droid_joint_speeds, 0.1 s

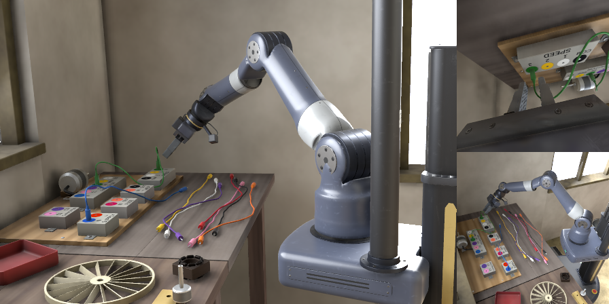R joints 31 57 54 43 47 -75, 714 -256 99, 64 21 -74, -34 94 -4, 24. Torso joints 428. Base. Camera -314 1203 458, 48 -86 -20, -88 -48 -4

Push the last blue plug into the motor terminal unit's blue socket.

[-0.07, -0.17, -0.16, -0.83, 0.35, 0.24, 0.78, 0.000, 0.000, 0.000, 0.00]
